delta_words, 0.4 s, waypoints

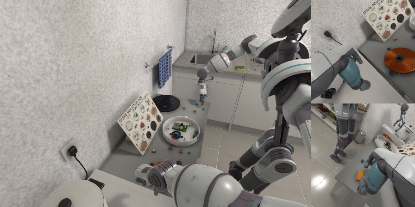R 399 886 1325, 1 100 1, -20 1 -98, 27, tips 24 25 133, 25 91 135, 9 54 93. L -67 747 433, -1 100 0, 77 1 -63, 50, tips 21 -10 153, 21 -106 155, 8 -54 93. Base. Camera 1702, -2 56 83, 100 4 0

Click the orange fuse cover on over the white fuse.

R down 24 near 1 tipaway 0 close 1t500500500i500500500m500500500 L right 0 close 1t500500500i500500500m500500499 B500500500
